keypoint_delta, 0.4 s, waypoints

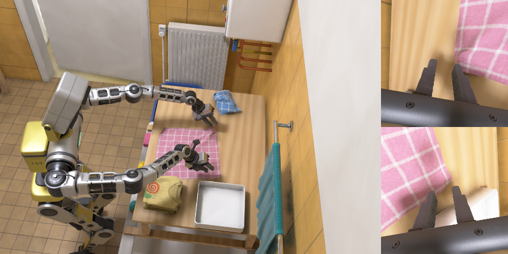R 155 1599 1017, 64 77 4, 77 -64 -9, 26. L 186 1600 1304, 62 77 -17, -77 63 9, 26. Base. Camera 2484, 3 78 62, 100 -4 0

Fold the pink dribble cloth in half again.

R468414488421527501436555499 L473413528420527515436555513 B500500500
